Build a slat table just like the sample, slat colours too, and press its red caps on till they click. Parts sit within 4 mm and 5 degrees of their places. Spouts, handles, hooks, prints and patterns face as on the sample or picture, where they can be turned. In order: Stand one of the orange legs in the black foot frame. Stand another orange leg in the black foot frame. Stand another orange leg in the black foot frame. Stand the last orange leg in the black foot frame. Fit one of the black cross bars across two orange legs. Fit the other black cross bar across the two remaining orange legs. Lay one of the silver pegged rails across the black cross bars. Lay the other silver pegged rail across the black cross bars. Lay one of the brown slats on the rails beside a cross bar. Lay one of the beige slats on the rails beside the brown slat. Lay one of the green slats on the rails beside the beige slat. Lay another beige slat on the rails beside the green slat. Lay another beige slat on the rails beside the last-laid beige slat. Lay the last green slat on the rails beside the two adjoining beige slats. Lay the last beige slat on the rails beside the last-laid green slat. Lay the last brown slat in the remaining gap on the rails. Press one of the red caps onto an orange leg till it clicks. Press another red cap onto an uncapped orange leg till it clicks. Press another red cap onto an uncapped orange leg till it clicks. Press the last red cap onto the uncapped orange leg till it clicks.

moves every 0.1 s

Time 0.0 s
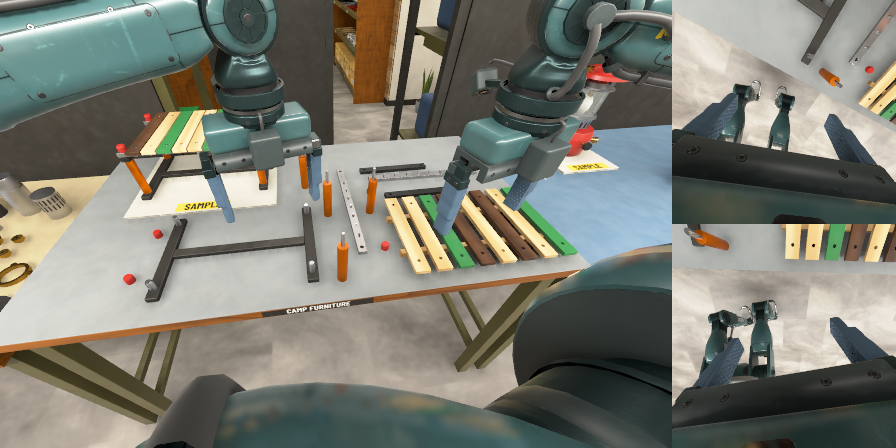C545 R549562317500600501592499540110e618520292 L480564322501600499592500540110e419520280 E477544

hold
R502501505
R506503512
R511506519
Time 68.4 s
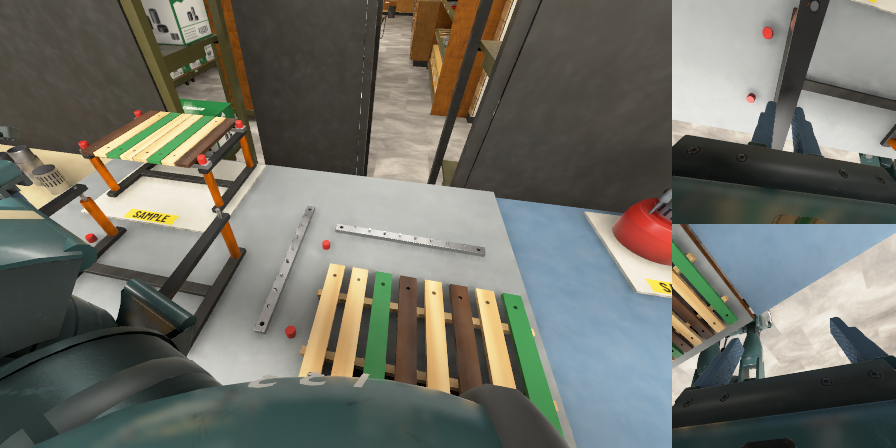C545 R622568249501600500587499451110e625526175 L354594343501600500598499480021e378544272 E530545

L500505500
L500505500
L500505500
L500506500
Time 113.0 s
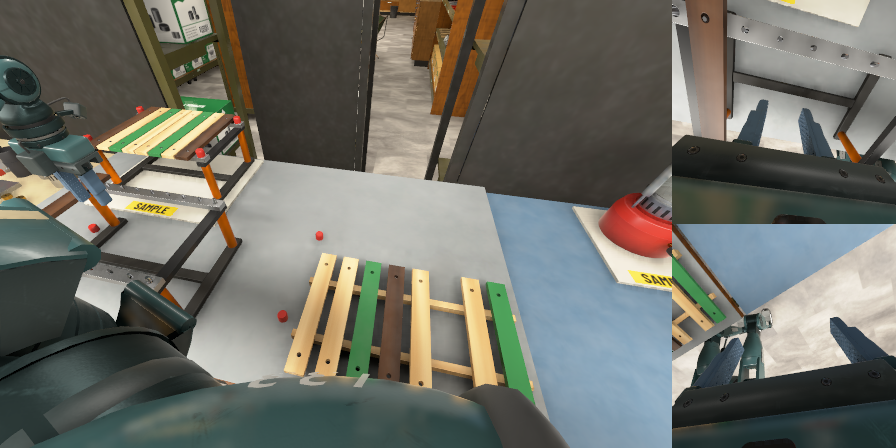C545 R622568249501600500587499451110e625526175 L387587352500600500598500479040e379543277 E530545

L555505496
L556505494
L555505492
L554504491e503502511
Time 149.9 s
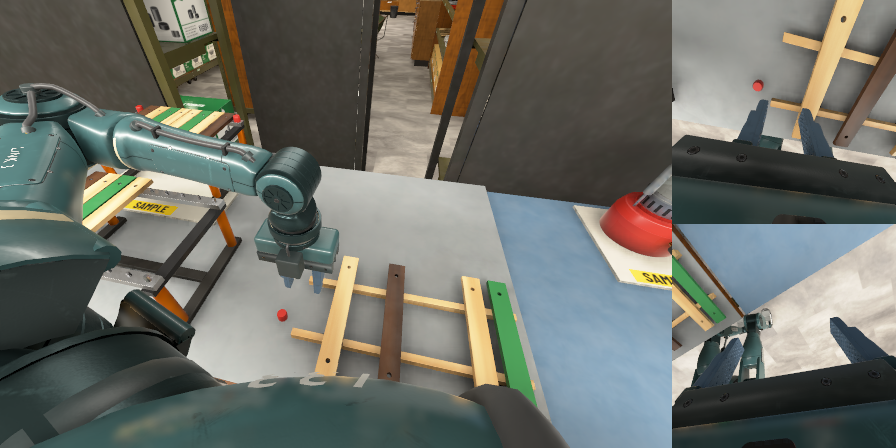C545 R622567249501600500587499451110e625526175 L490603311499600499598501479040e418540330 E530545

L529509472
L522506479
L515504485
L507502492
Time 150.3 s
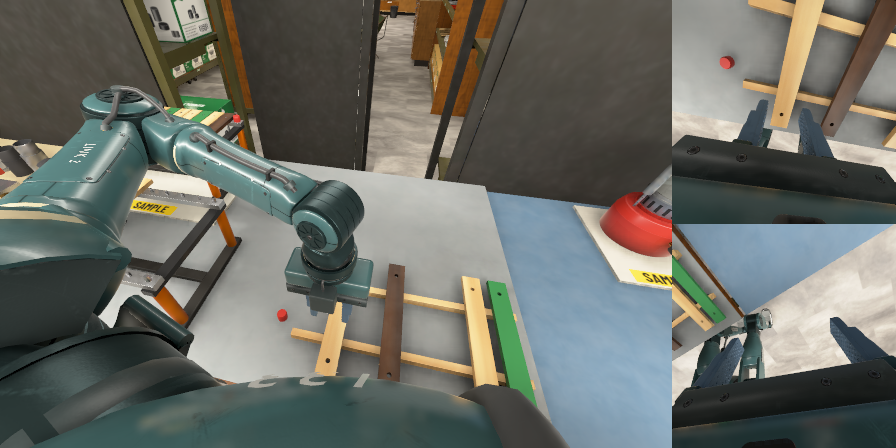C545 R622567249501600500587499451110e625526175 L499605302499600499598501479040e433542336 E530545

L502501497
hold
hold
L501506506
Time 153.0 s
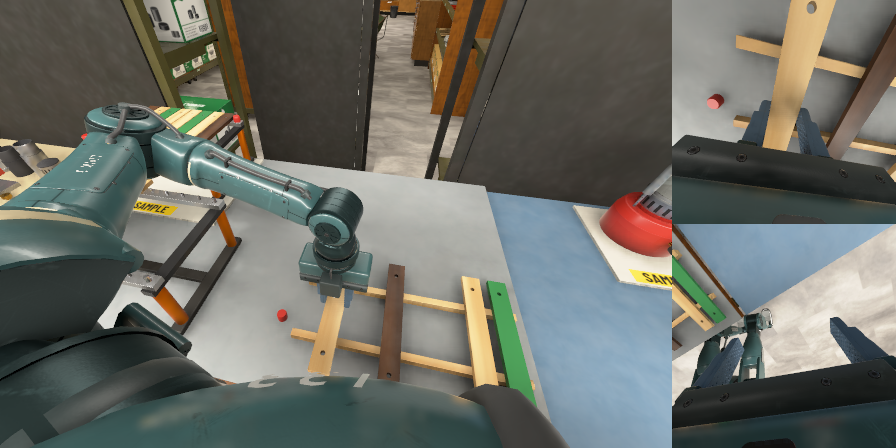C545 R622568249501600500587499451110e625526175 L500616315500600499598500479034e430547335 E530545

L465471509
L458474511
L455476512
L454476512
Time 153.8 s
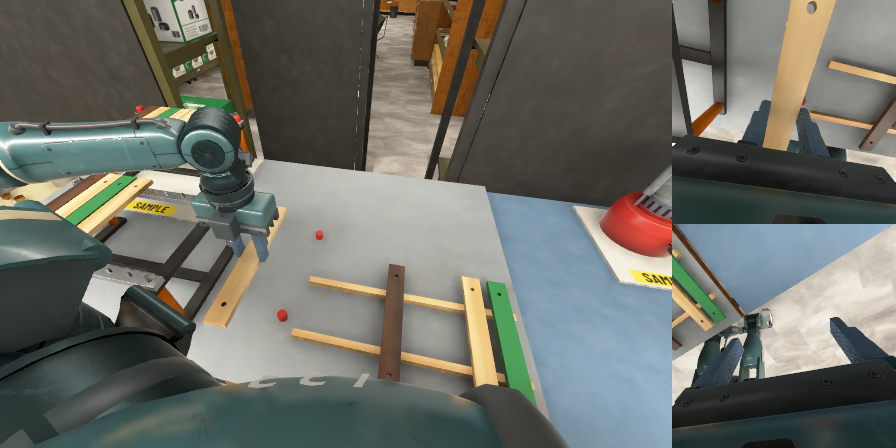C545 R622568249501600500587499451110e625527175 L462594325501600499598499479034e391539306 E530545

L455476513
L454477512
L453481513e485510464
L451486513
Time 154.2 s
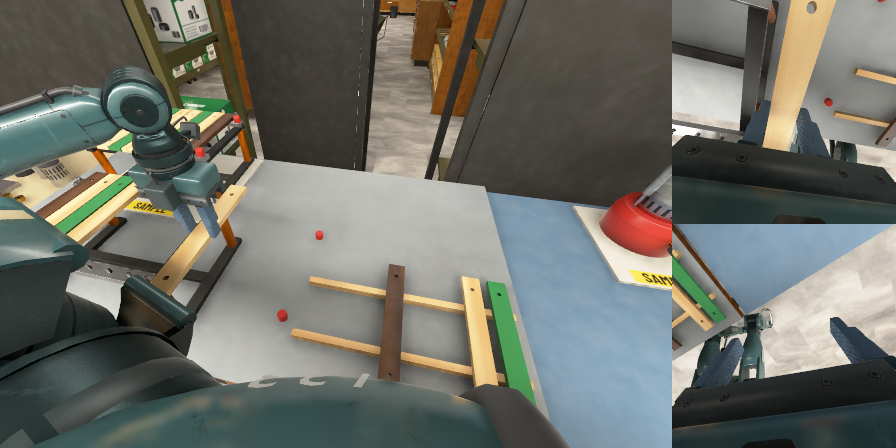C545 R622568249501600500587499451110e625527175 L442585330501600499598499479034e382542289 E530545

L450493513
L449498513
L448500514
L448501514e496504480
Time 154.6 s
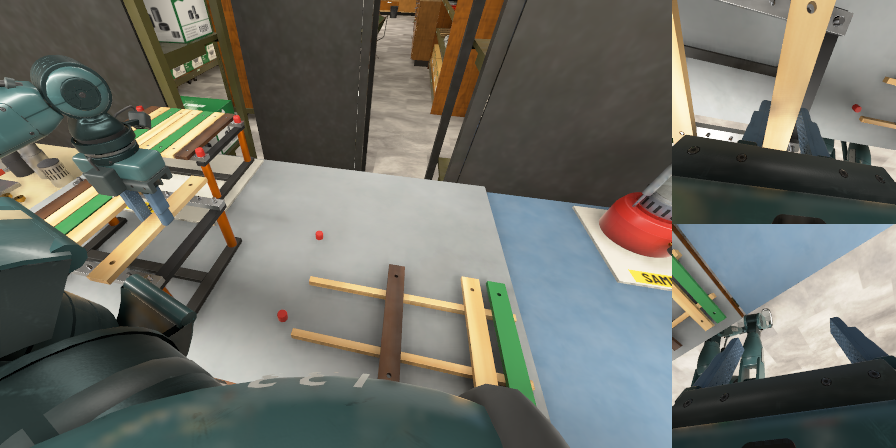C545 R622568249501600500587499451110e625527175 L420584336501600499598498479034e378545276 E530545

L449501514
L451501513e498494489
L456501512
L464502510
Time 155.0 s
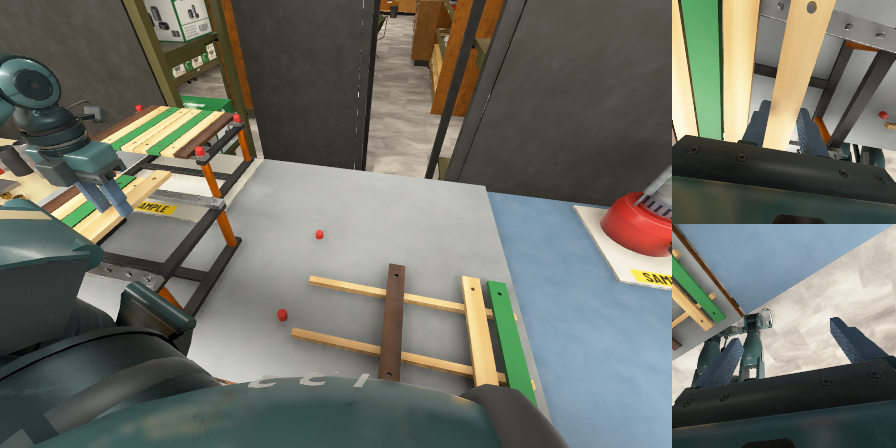C545 R622567249501600500587499451110e625526175 L400584341501600500598499479034e377543271 E530545

L477507507
L489511503
L497508501
hold
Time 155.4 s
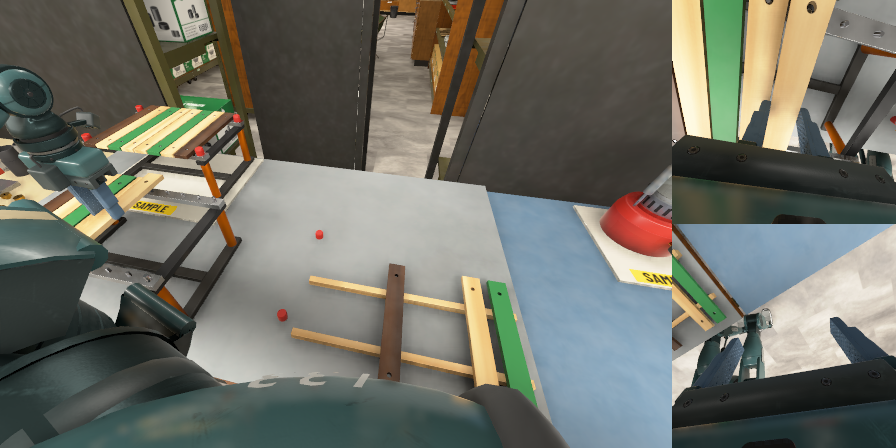C545 R622567249501600500587499451110e625526175 L396587342501600500598499479034e377543270 E530545

hold
L500500500
hold
L500501500
L500502500
L500503500
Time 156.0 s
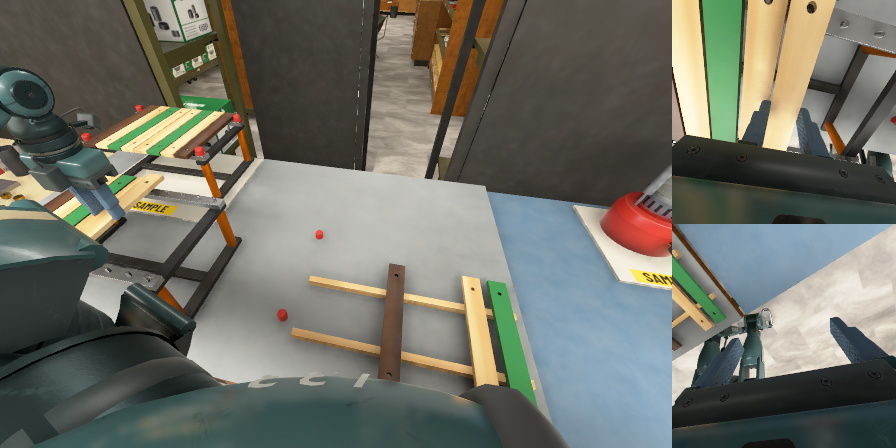C545 R622567249501600500587499451110e625526175 L396588342501600500598499479034e377543270 E530545

L500505500
L500506500
L500505500
L500504500
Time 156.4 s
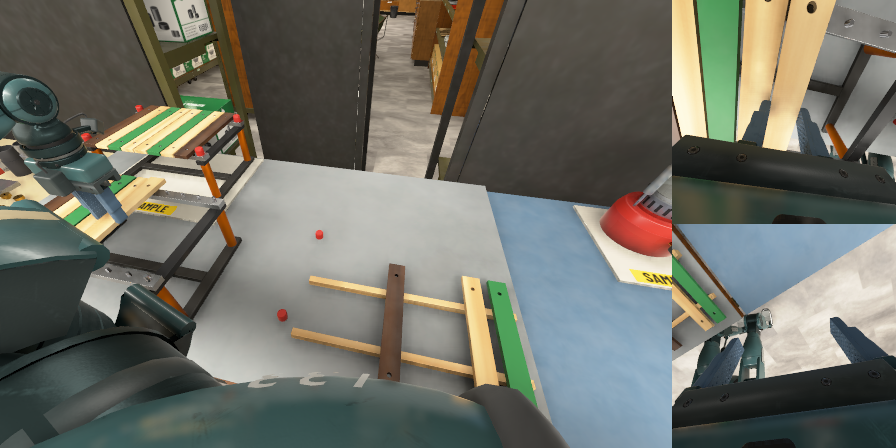C545 R622567249501600500587499451110e625526175 L396590342501600500598499479034e377542269 E530545

hold
L500501500
L500500500
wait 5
L500500500500500500510
L500500500500500500506
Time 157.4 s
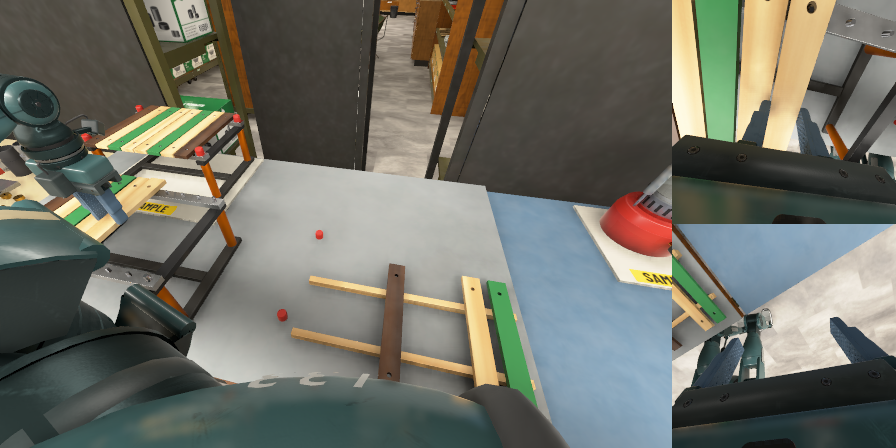C545 R622567249501600500587499451110e625526175 L396590342501600500598499479034e377542269 E530545

hold
hold
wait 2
L500491500
L503482500
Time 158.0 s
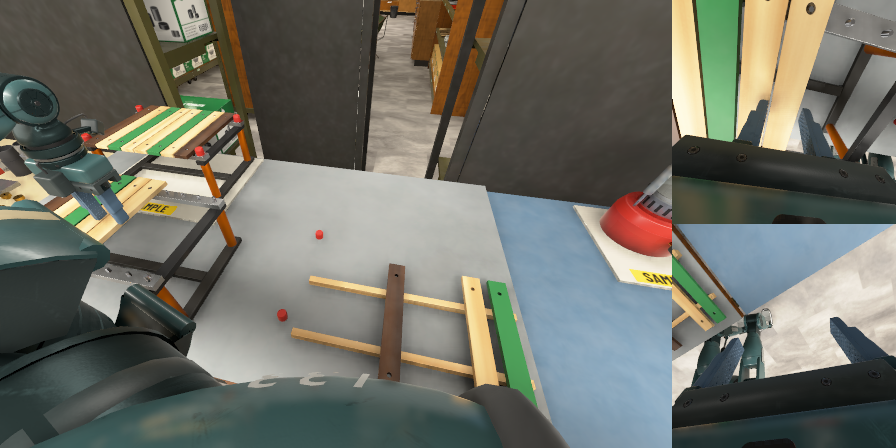C545 R622567249501600500587499451110e625526175 L396589342501600500598499479040e377542269 E530545

L517483497
L533490495
L545498493
L550504491e502502512
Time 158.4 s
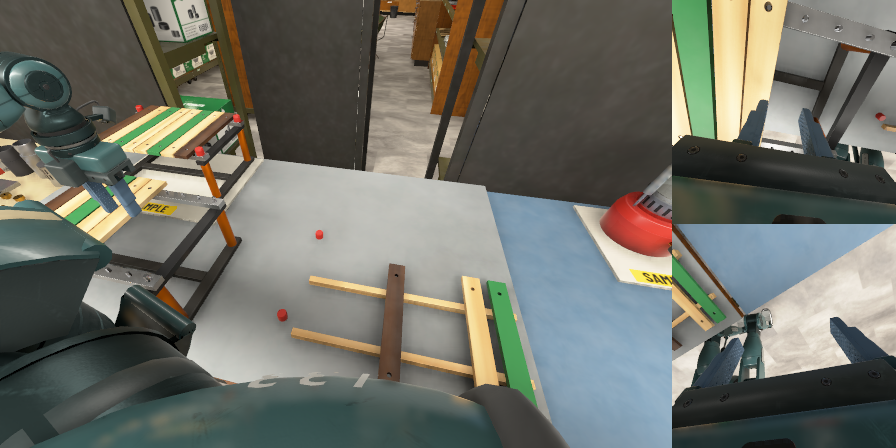C545 R622567249501600500587499451110e625526175 L408584341501600500598499479040e378541272 E530545

L551507490
L552506491
L552506490
L551506489
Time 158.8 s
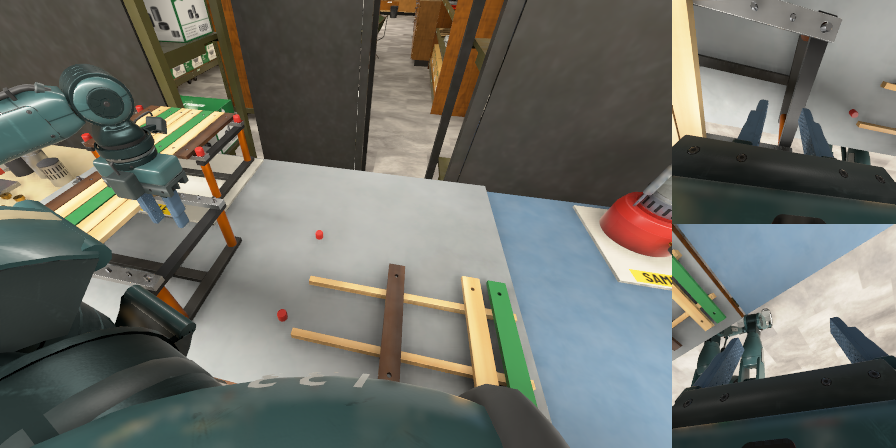C545 R622567249501600500587499451110e625526175 L430587336500600499598500479040e379541281 E530545

L551506488
L551506488
L552506488501500499500
L551506488
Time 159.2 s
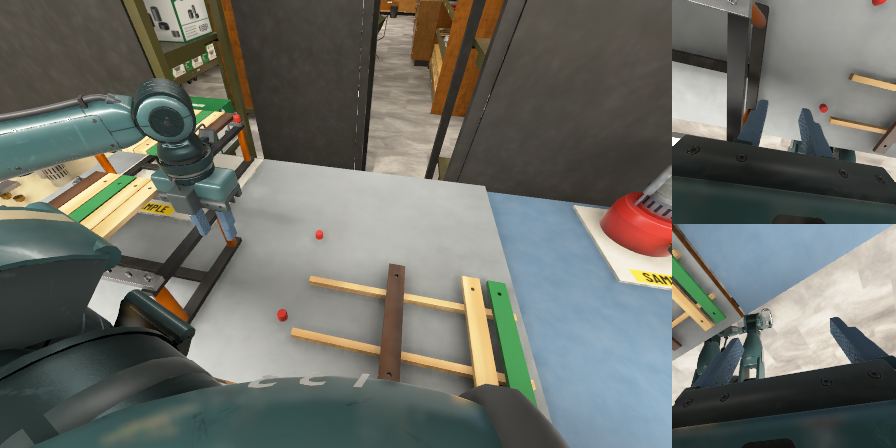C545 R622567249501600500587499451110e625526175 L452590331500600500598500479040e385539296 E530545

L551506487
L551506486
Re500500500 L551506486e538497543
L551506485
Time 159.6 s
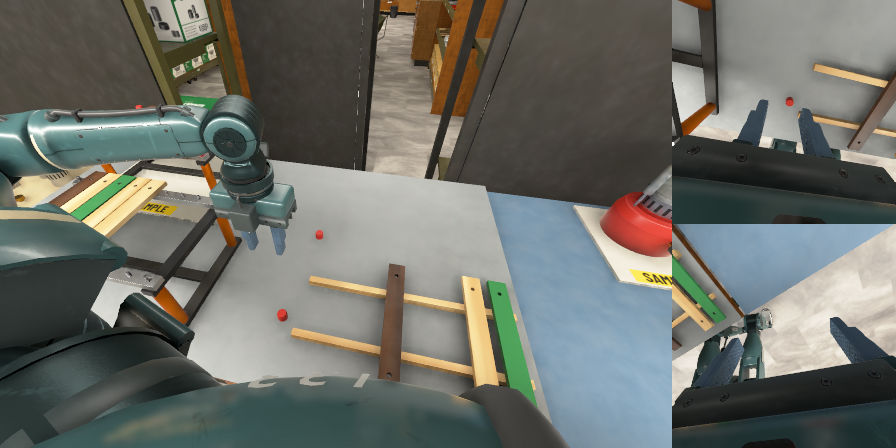C545 R622567249501600500587499451110e625526175 L474593325500600500598500479040e400539316 E530545

L550506485500500499500
L550507484
L550506483
L550506483e555501525
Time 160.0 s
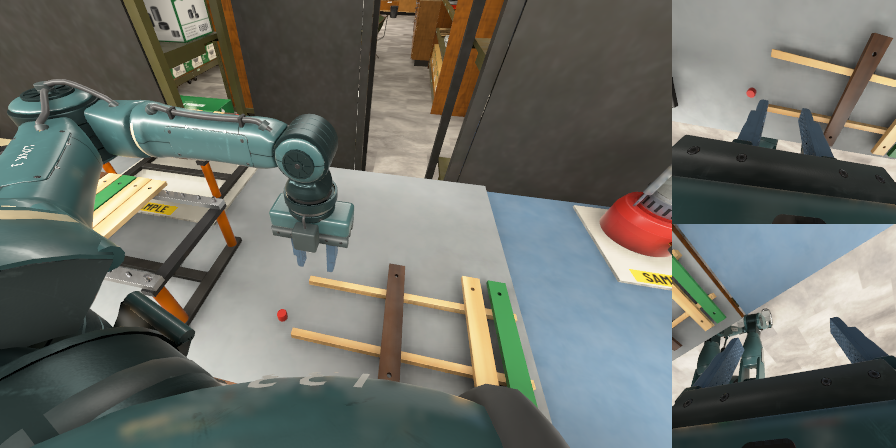C545 R622567249501600500587499451110e625526175 L496595318500600500598500479040e422539332 E530545

L550506483e557500520
L550506482e558500515
L549506481
L549506481499500499500
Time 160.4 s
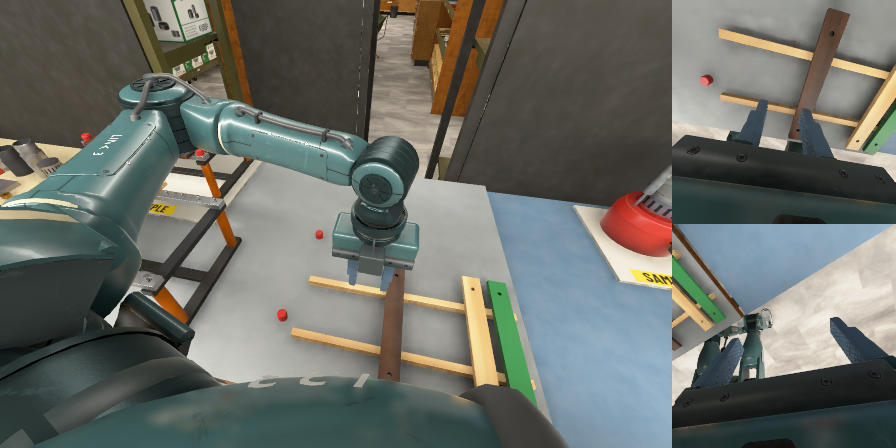C545 R622567249501600500587499451110e625526175 L517598310499600500598501479040e448540339 E530545

L549506480
L549506480
L549506480
L548506480e552502487
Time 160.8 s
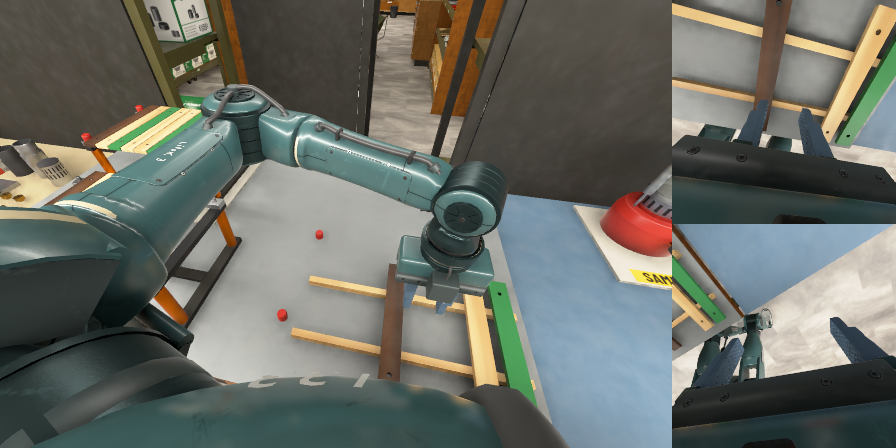C545 R622567249501600500587499451110e625526175 L539601302500600499598500479040e472543337 E530545

L547506479
L547505479
L547506478500500500500
L546506479
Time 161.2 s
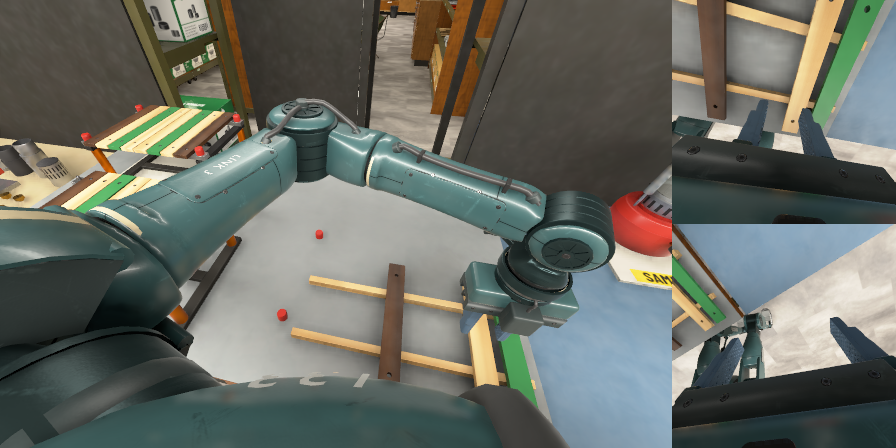C545 R622567249501600500587499451110e625526175 L559603293499600499598500479040e493544329 E530545

L540505481
L534504484
L526503488e521499482
L518502491
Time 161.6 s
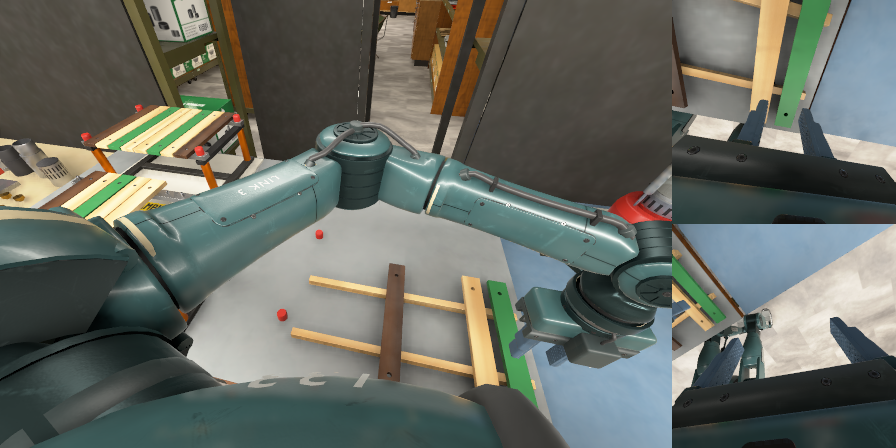C545 R622567249501600500587499451110e625526175 L574605285499600499598501479040e507545319 E530545

L509501495
L503501499
hold
hold
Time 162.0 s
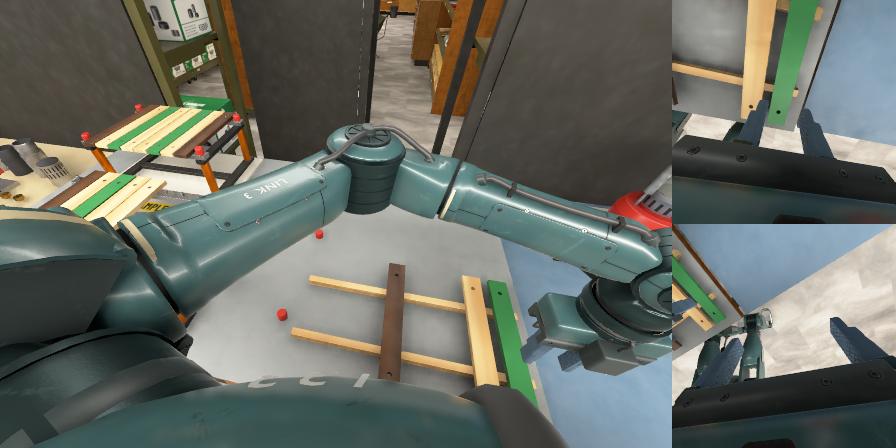C545 R622567249501600500587499451110e625526175 L577605284500600499598500479040e509545317 E530545

L501505506
L502512512
L504519519
L505522522
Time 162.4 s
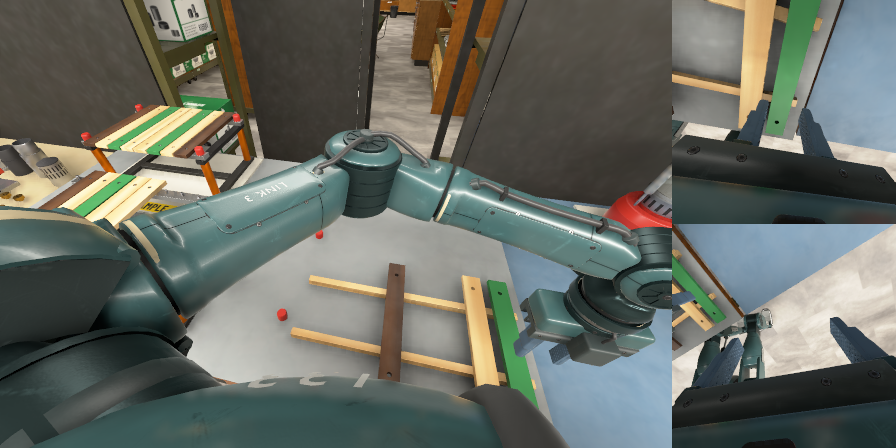C545 R622567249501600500587499451110e625526175 L578610289500600499598500479040e508547317 E530545

L505523522
L504522519
L503519514
L502517508
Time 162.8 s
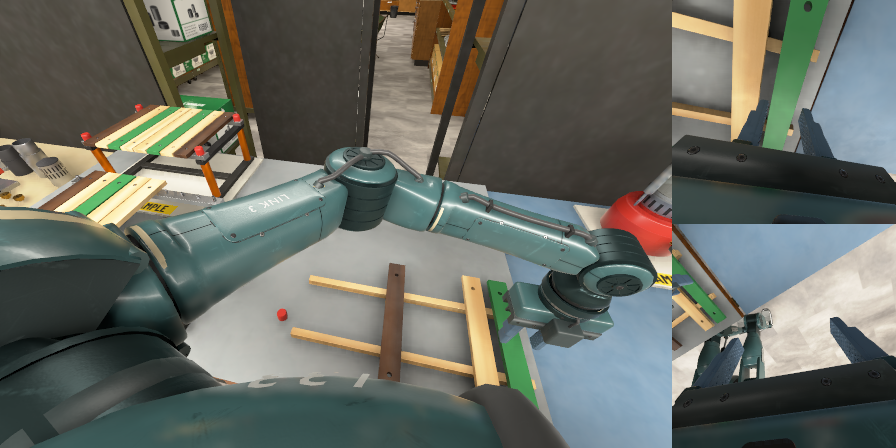C545 R622567249501600500587499451110e625526175 L580619297500600499598500479040e507553317 E530545

L501514503
L500511501
L500506500
hold
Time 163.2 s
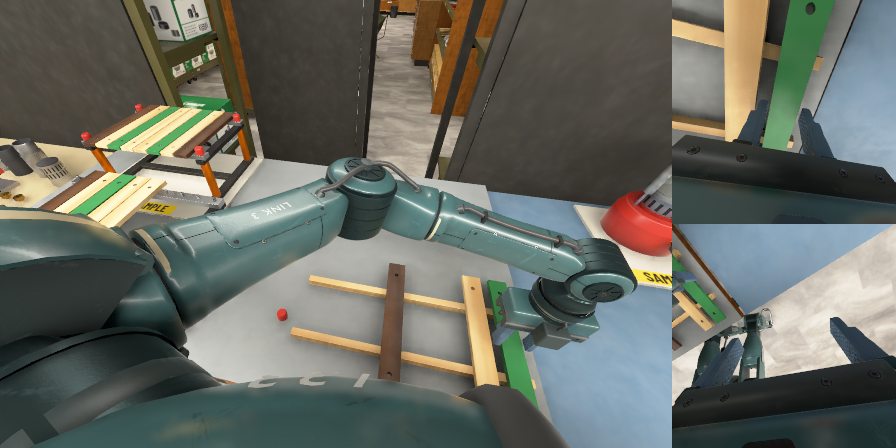C545 R622567249501600500587499451110e625526175 L580624298500600499598500479040e508555316 E530545

L500500500
hold
L500500500500500500460
hold
hold
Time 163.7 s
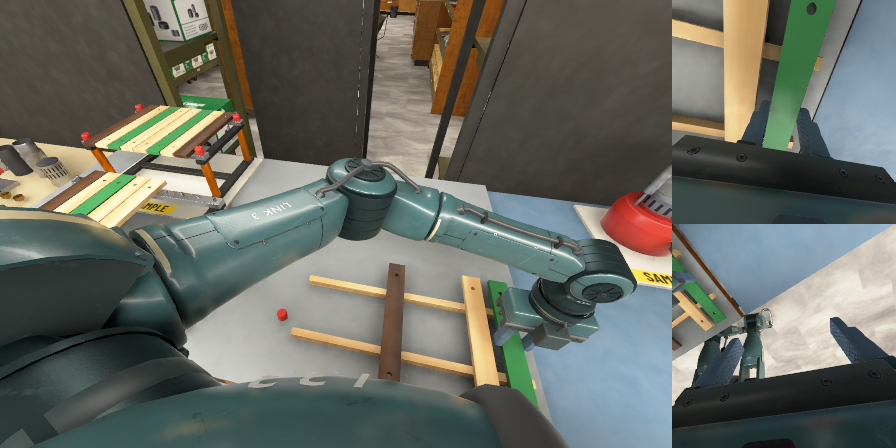C545 R622567249501600500587499451110e625526175 L580624298500600499598500479034e508555316 E530545

hold
hold
hold
L500490500
L498480501e496486506
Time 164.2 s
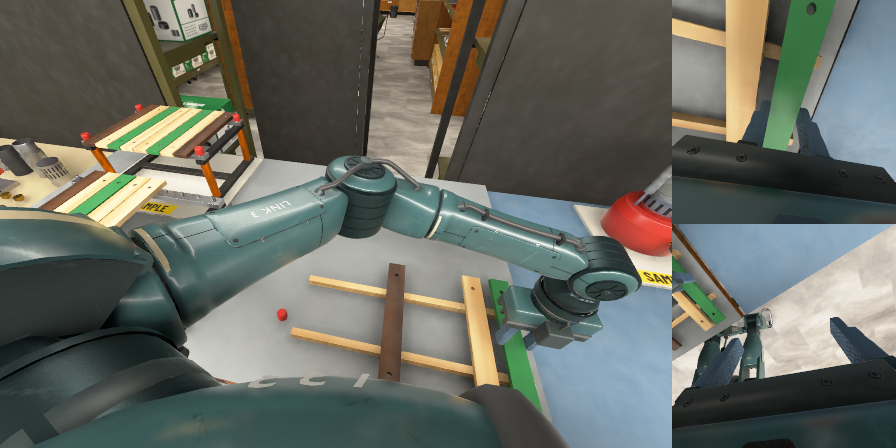C545 R622567249501600500587499451110e625526175 L580622298500600499598500479034e507555316 E530545

L485475504e486482516
L471476507
L459480511
L452485513
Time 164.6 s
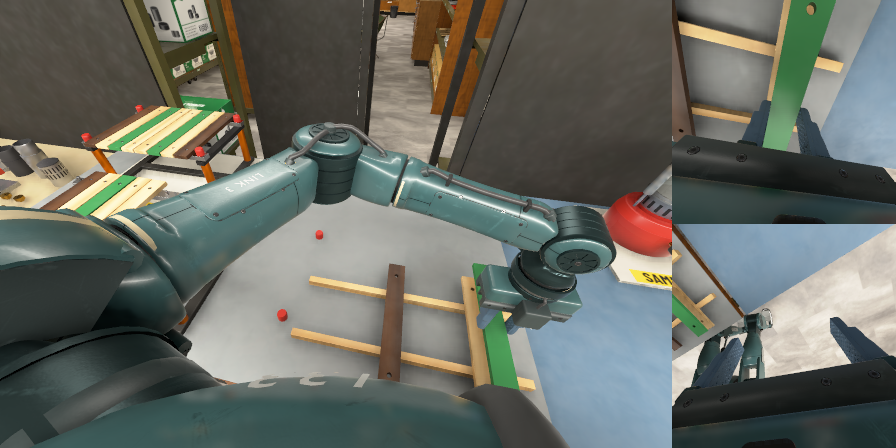C545 R622568249501600500587499451110e625526175 L566612301500600499598499479034e498549325 E530545

L449487513
L448487513500500500500e451490524
L447488513e450489520
L447489513e449489516
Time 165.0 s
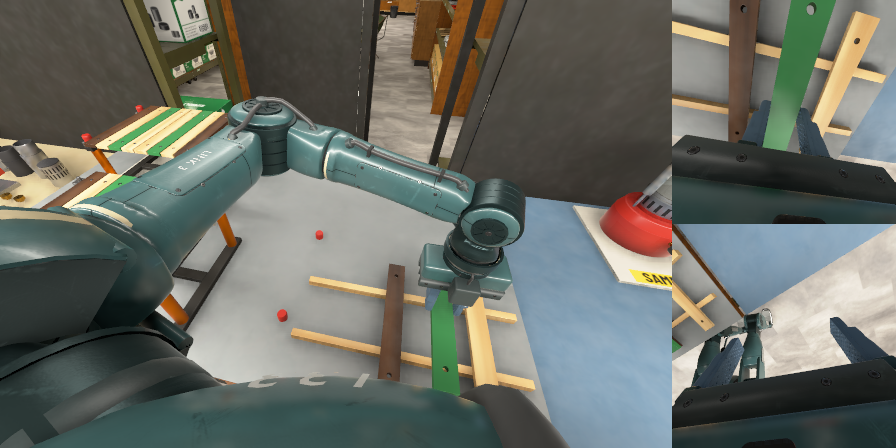C545 R622568249501600500587499451110e625527175 L544607307501600499598499479034e477545336 E530545

L448488513
L447488513
L447487513
L448488513
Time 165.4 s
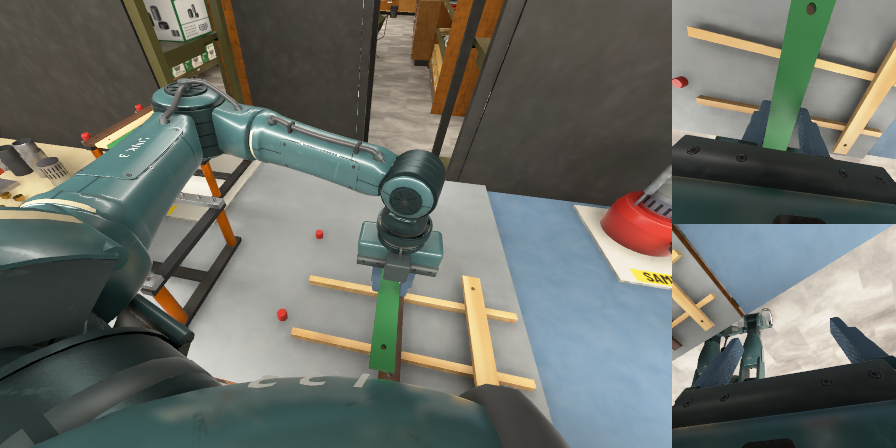C545 R622567249501600500587499451110e625526175 L521601312501600499598499479034e453541339 E530545

L448488513
L447488514e439492489
L448488513e441492483
L448489513e442495478
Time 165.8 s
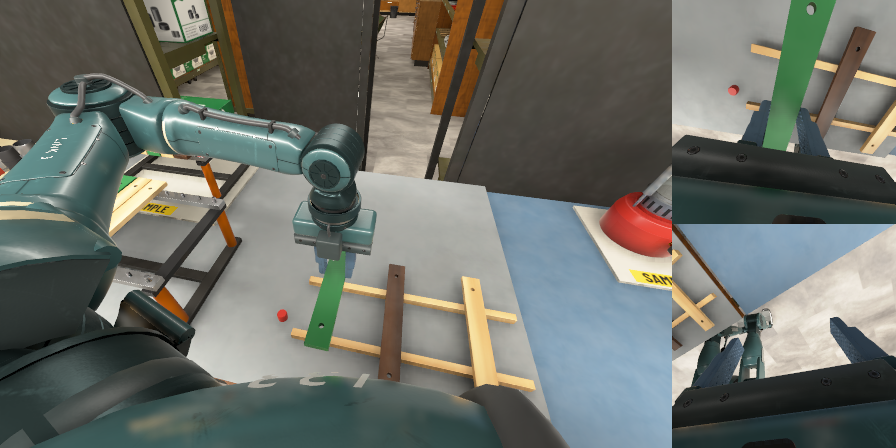C545 R622567249501600500587499451110e625526175 L499596317501600499598499479034e427538334 E530545

Re500500500 L448489513e443497472
L448488513
L448488512
L448487513
